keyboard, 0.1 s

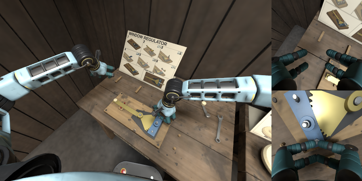R 144 525 249, 0 100 -1, -56 0 83, 3, tips 19 -9 109, 19 10 109, -19 4 107, -19 -5 106. L -179 423 468, 12 87 48, 99 -8 -11, 40, tips 19 28 112, 19 -28 112, -19 -28 112, -19 28 112. Base. Camera 1369, 0 77 63, 100 0 0

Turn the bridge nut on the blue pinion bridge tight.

R> x3 thumb 0 -7 4 index 0 9 6 middle 0 7 5 ring 0 -7 5 L> x1
